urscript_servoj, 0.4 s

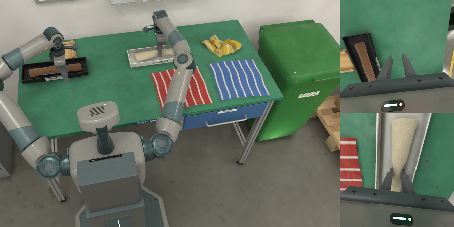R joints 114 32 -112 49 -69 96 -76, 762 -385 884, 1 0 -100, 100 1 1, 26. L joints 127 32 -98 95 -58 98 -26, 558 151 991, 0 -1 -100, -100 0 0, 34. Torso joints 443. Base. Camera -653 -50 2195, 58 -18 -80, -23 -97 5
servoj([1.9822, 0.5515, -1.9611, 0.8536, -1.2066, 1.6686, -1.3229]) # right
rq_move(203) # right
servoj([2.2155, 0.5513, -1.7161, 1.6531, -1.0122, 1.7158, -0.4615]) # left
rq_move(188) # left
set_torso([0.443])
set_base([0.000, 0.000, 0.0000])

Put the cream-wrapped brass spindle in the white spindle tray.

servoj([1.9839, 0.5545, -1.9607, 0.8640, -1.2071, 1.6673, -1.3159]) # right
rq_move(222) # right
servoj([2.2155, 0.5518, -1.7161, 1.6541, -1.0123, 1.7155, -0.4611]) # left
